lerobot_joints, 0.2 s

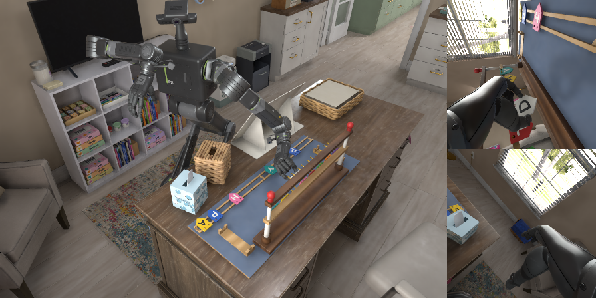R joints 120 7 -86 97 -99 94 -91, 430 76 1148, 0 0 -100, 100 0 0, 96, tips 15 -12 123, 21 106 124, 4 106 125, -13 107 122, -28 104 102. L joints 113 31 122 109 143 77 -20, 298 683 902, 23 74 -63, -95 30 0, 27, tips 15 -17 124, 16 -73 125, 7 -45 63, -10 -42 56, -22 -42 51. Torso joints 281. Base. Camera 1325 866 1838, -70 -35 -62, -43 90 -1
{"right_j1.pos": 120.0, "right_j2.pos": 6.9, "right_j3.pos": -86.3, "right_j4.pos": 96.7, "right_j5.pos": -99.2, "right_j6.pos": 93.7, "right_j7.pos": -91.0, "right_grip.pos": 100, "right_thumb_x.pos": 14.9, "right_thumb_y.pos": -12.0, "right_thumb_z.pos": 123.1, "right_index_x.pos": 21.1, "right_index_y.pos": 105.7, "right_index_z.pos": 124.2, "right_middle_x.pos": 3.9, "right_middle_y.pos": 106.3, "right_middle_z.pos": 125.3, "right_ring_x.pos": -12.6, "right_ring_y.pos": 106.7, "right_ring_z.pos": 121.6, "right_little_x.pos": -28.2, "right_little_y.pos": 104.4, "right_little_z.pos": 102.2, "left_j1.pos": 113.5, "left_j2.pos": 30.6, "left_j3.pos": 122.1, "left_j4.pos": 109.1, "left_j5.pos": 143.5, "left_j6.pos": 77.2, "left_j7.pos": -19.8, "left_grip.pos": 28, "left_thumb_x.pos": 15.2, "left_thumb_y.pos": -17.2, "left_thumb_z.pos": 124.1, "left_index_x.pos": 15.6, "left_index_y.pos": -73.2, "left_index_z.pos": 125.0, "left_middle_x.pos": 6.5, "left_middle_y.pos": -44.8, "left_middle_z.pos": 62.9, "left_ring_x.pos": -10.0, "left_ring_y.pos": -42.2, "left_ring_z.pos": 56.1, "left_little_x.pos": -21.9, "left_little_y.pos": -42.1, "left_little_z.pos": 50.7, "t1.pos": 280.7, "forward.pos": 0.0, "left.pos": 0.0, "turn_left.pos": 0.0}

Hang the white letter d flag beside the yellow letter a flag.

{"right_j1.pos": 120.0, "right_j2.pos": 6.9, "right_j3.pos": -86.3, "right_j4.pos": 96.6, "right_j5.pos": -99.2, "right_j6.pos": 93.7, "right_j7.pos": -91.0, "right_grip.pos": 100, "right_thumb_x.pos": 14.9, "right_thumb_y.pos": -12.0, "right_thumb_z.pos": 123.1, "right_index_x.pos": 21.1, "right_index_y.pos": 105.6, "right_index_z.pos": 124.3, "right_middle_x.pos": 3.9, "right_middle_y.pos": 106.3, "right_middle_z.pos": 125.3, "right_ring_x.pos": -12.6, "right_ring_y.pos": 106.7, "right_ring_z.pos": 121.6, "right_little_x.pos": -28.2, "right_little_y.pos": 104.3, "right_little_z.pos": 102.2, "left_j1.pos": 111.3, "left_j2.pos": 25.7, "left_j3.pos": 127.2, "left_j4.pos": 106.2, "left_j5.pos": 155.0, "left_j6.pos": 73.4, "left_j7.pos": -25.4, "left_grip.pos": 12, "left_thumb_x.pos": 16.0, "left_thumb_y.pos": -28.9, "left_thumb_z.pos": 122.2, "left_index_x.pos": 16.7, "left_index_y.pos": -62.0, "left_index_z.pos": 123.0, "left_middle_x.pos": 6.5, "left_middle_y.pos": -44.8, "left_middle_z.pos": 62.8, "left_ring_x.pos": -10.5, "left_ring_y.pos": -41.7, "left_ring_z.pos": 56.8, "left_little_x.pos": -21.4, "left_little_y.pos": -41.7, "left_little_z.pos": 50.9, "t1.pos": 280.8, "forward.pos": 0.2, "left.pos": 0.0, "turn_left.pos": 0.0}
